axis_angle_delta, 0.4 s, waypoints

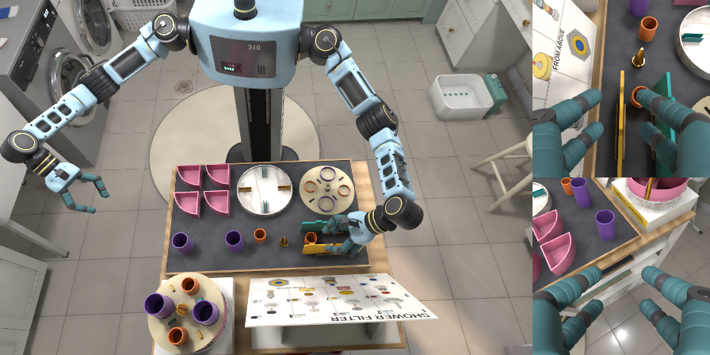R 596 -338 216, 25 66 -71, 93 -36 0, 36, tips 19 -25 131, 19 27 132, -19 26 132, -19 -27 132. L 588 324 159, 12 -59 -80, -98 -21 0, 31, tips 19 22 132, 19 -26 132, -19 -26 132, -19 26 132. Base. Camera 886 197 1034, -47 -8 -88, -15 99 -1

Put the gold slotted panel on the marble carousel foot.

right position: -0.1 0.0 0.0; rotation: 0.66 -0.71 0.24 0.3; gripper: 2.9; thumb: 0.0 0.3 -0.1; index: 0.0 -0.6 -0.1; middle: 0.0 -0.5 -0.1; ring: 0.0 0.5 -0.1
left position: 0.0 0.1 -0.6; rotation: 0.05 0.00 -1.00 1.0; gripper: 1.4; thumb: 0.0 -0.8 -0.2; index: 0.0 1.3 -0.3; middle: 0.0 1.3 -0.3; ring: 0.0 -1.3 -0.3
base: 0.0 0.0 0.0
